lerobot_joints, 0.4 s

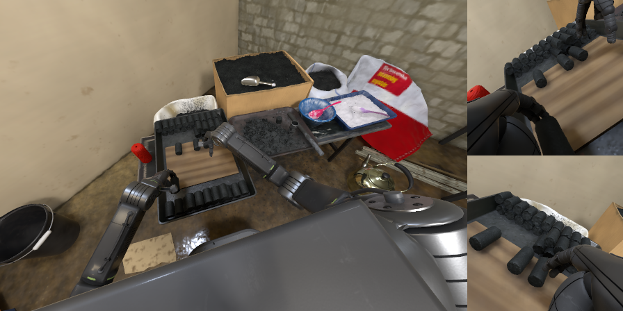R joints 27 12 -37 90 14 -67 43, 562 -36 103, -1 26 -97, 100 1 -1, 75, tips 12 -4 104, 20 83 105, 6 83 105, -8 33 55, -18 33 50. L joints -1 29 -26 121 12 -69 42, 431 139 88, 1 -20 -98, -100 -1 -1, 58, tips 13 -3 105, 20 -74 105, 6 -74 105, -9 -34 48, -18 -34 44. Torso joints 475. Base. Camera 120 -20 682, 53 -16 -84, -29 -96 0
{"right_j1.pos": 26.9, "right_j2.pos": 12.3, "right_j3.pos": -36.8, "right_j4.pos": 90.0, "right_j5.pos": 13.9, "right_j6.pos": -67.1, "right_j7.pos": 42.9, "right_grip.pos": 93, "right_thumb_x.pos": 12.2, "right_thumb_y.pos": -4.3, "right_thumb_z.pos": 104.4, "right_index_x.pos": 20.3, "right_index_y.pos": 83.1, "right_index_z.pos": 105.5, "right_middle_x.pos": 5.8, "right_middle_y.pos": 82.6, "right_middle_z.pos": 105.2, "right_ring_x.pos": -8.3, "right_ring_y.pos": 33.2, "right_ring_z.pos": 54.9, "right_little_x.pos": -18.1, "right_little_y.pos": 32.7, "right_little_z.pos": 49.8, "left_j1.pos": -0.7, "left_j2.pos": 29.1, "left_j3.pos": -26.1, "left_j4.pos": 120.7, "left_j5.pos": 11.7, "left_j6.pos": -68.5, "left_j7.pos": 41.9, "left_grip.pos": 72, "left_thumb_x.pos": 12.8, "left_thumb_y.pos": -3.3, "left_thumb_z.pos": 104.6, "left_index_x.pos": 19.8, "left_index_y.pos": -74.0, "left_index_z.pos": 105.3, "left_middle_x.pos": 5.6, "left_middle_y.pos": -74.0, "left_middle_z.pos": 105.1, "left_ring_x.pos": -8.5, "left_ring_y.pos": -33.8, "left_ring_z.pos": 48.2, "left_little_x.pos": -17.8, "left_little_y.pos": -33.6, "left_little_z.pos": 43.7, "t1.pos": 474.9, "forward.pos": 0.0, "left.pos": 0.0, "turn_left.pos": 0.0}

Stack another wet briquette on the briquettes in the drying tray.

{"right_j1.pos": 40.8, "right_j2.pos": 4.9, "right_j3.pos": -38.8, "right_j4.pos": 58.2, "right_j5.pos": 19.2, "right_j6.pos": -51.1, "right_j7.pos": 36.9, "right_grip.pos": 92, "right_thumb_x.pos": 12.3, "right_thumb_y.pos": -3.6, "right_thumb_z.pos": 104.5, "right_index_x.pos": 20.2, "right_index_y.pos": 83.0, "right_index_z.pos": 105.5, "right_middle_x.pos": 5.8, "right_middle_y.pos": 82.8, "right_middle_z.pos": 105.2, "right_ring_x.pos": -8.3, "right_ring_y.pos": 33.3, "right_ring_z.pos": 55.0, "right_little_x.pos": -17.4, "right_little_y.pos": 32.8, "right_little_z.pos": 49.0, "left_j1.pos": -15.4, "left_j2.pos": 31.5, "left_j3.pos": -25.2, "left_j4.pos": 128.4, "left_j5.pos": 6.4, "left_j6.pos": -61.9, "left_j7.pos": 45.8, "left_grip.pos": 54, "left_thumb_x.pos": 13.5, "left_thumb_y.pos": -11.7, "left_thumb_z.pos": 104.7, "left_index_x.pos": 19.6, "left_index_y.pos": -69.5, "left_index_z.pos": 105.4, "left_middle_x.pos": 5.5, "left_middle_y.pos": -69.4, "left_middle_z.pos": 104.3, "left_ring_x.pos": -8.8, "left_ring_y.pos": -33.8, "left_ring_z.pos": 48.3, "left_little_x.pos": -17.6, "left_little_y.pos": -34.2, "left_little_z.pos": 43.0, "t1.pos": 474.4, "forward.pos": 0.1, "left.pos": -0.2, "turn_left.pos": 0.0}
